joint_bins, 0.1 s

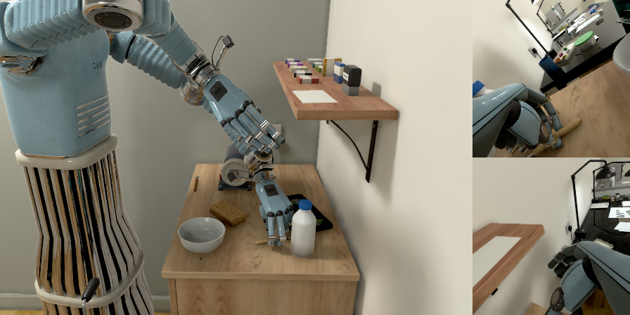R joints 102 42 -101 115 -131 88 12, 559 -48 366, 58 52 -63, 47 -84 -26, 108, tips 16 23 126, 25 155 127, 7 155 127, -11 156 122, -28 156 103. L joints 60 23 -103 39 1 24 75, 579 17 16, 2 1 -100, -48 88 0, 6, tips 16 -74 126, 26 -96 128, 7 -97 127, -9 -63 62, -21 -61 55. Torso joints 575. Camera 655 -858 616, -19 91 -38, 98 20 -1

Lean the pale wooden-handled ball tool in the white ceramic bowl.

128 128 128 128 128 128 128 255 128 128 128 128 128 128 128 128 128 128 128 128 128 128 128 128 128 128 128 128 128 128 0 128 128 128 128 128 128 128 128 128 128 127 127 128 127 126 128
